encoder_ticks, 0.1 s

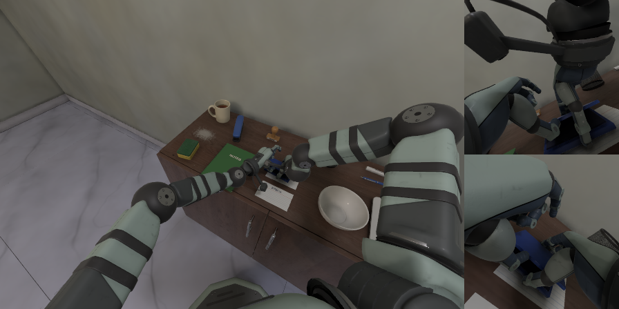R joints 120 43 27 116 44 40 22, 505 -323 794, 22 14 -96, 70 -71 6, 65, tips 11 1 104, 18 81 107, 4 77 105, -10 76 102. L joints 81 -19 39 50 -34 15 -45, 524 -301 845, 13 -77 -63, -55 46 -69, 41, tips 14 -3 98, 13 -77 100, 5 -36 62, -8 -34 56. Torso joints 665. Camera 129 -21 1395, 64 -16 -76, -24 -97 0
3408,2541,2360,3368,2550,2500,2295,65,11,1,104,18,81,107,4,77,105,-10,76,102,2974,1830,2490,2621,1665,2223,1535,41,14,-3,98,13,-77,100,5,-36,62,-8,-34,56,665

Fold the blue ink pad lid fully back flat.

3403,2539,2359,3370,2545,2499,2289,50,10,45,96,17,55,108,5,61,103,-10,69,102,2965,1827,2488,2608,1660,2223,1532,38,11,-7,99,13,-77,99,5,-36,62,-8,-34,56,665
